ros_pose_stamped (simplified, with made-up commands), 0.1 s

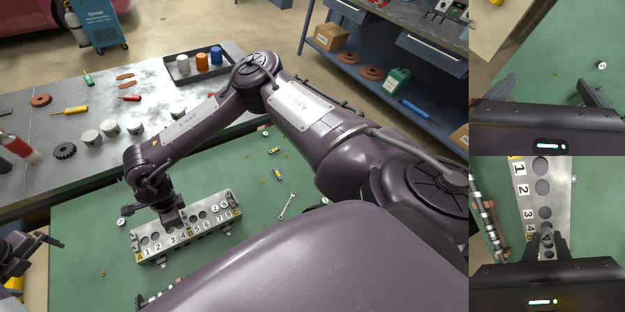R 409 -33 140, 0 0 -100, 98 -18 0, 26. L 479 306 182, 0 0 -100, 50 -87 0, 110. Base. Head -36 54. Camera 115 -42 791, 47 -35 -81, -59 -81 0
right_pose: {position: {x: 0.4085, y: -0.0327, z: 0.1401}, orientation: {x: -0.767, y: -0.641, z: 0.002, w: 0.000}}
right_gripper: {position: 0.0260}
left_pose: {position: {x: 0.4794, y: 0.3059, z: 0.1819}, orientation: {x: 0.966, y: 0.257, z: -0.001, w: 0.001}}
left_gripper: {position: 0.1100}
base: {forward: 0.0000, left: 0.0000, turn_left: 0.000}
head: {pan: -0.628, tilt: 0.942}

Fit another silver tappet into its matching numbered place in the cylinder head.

right_pose: {position: {x: 0.4084, y: -0.0325, z: 0.1368}, orientation: {x: -0.767, y: -0.641, z: 0.002, w: 0.000}}
right_gripper: {position: 0.0001}
